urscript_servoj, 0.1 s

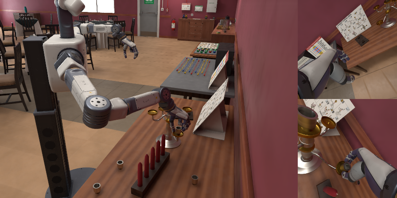R joints 46 66 -55 103 50 -57 38, 573 -357 178, 0 -1 -100, 100 2 0, 33, tips 14 23 124, 23 70 125, 6 70 125, -10 41 58, -22 41 52. L joints 39 104 -33 120 106 -54 -4, 429 399 373, 0 0 -100, -91 42 0, 55, tips 15 -12 125, 24 -82 125, 6 -82 126, -10 -40 66, -21 -39 59. Torso joints 720. Base. Camera 222 -1291 769, 19 90 -40, 98 -20 2
servoj([0.8021, 1.1433, -0.9589, 1.7984, 0.8740, -1.0025, 0.6642]) # right
rq_move(168) # right
set_thumb([0.014, 0.023, 0.124]) # right
set_index([0.023, 0.070, 0.125]) # right
set_middle([0.006, 0.070, 0.125]) # right
set_ring([-0.010, 0.041, 0.058]) # right
set_little([-0.022, 0.041, 0.052]) # right
servoj([0.6826, 1.8213, -0.5679, 2.0926, 1.8488, -0.9406, -0.0769]) # left
rq_move(108) # left
set_thumb([0.015, -0.012, 0.125]) # left
set_index([0.024, -0.082, 0.125]) # left
set_middle([0.006, -0.082, 0.126]) # left
set_ring([-0.010, -0.040, 0.066]) # left
set_little([-0.021, -0.039, 0.059]) # left
set_torso([0.720])
set_base([0.000, 0.000, 0.0000])

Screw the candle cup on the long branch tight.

servoj([0.8554, 1.1748, -1.0064, 1.6900, 1.2520, -0.8533, 0.0838]) # right
rq_move(163) # right
set_thumb([0.015, 0.022, 0.124]) # right
set_index([0.023, 0.071, 0.126]) # right
set_middle([0.006, 0.071, 0.126]) # right
set_ring([-0.010, 0.041, 0.062]) # right
set_little([-0.021, 0.040, 0.057]) # right
servoj([0.6816, 1.8204, -0.5663, 2.0927, 1.8473, -0.9422, -0.0758]) # left
set_little([-0.022, -0.039, 0.059]) # left
set_base([0.000, 0.000, -0.0004])
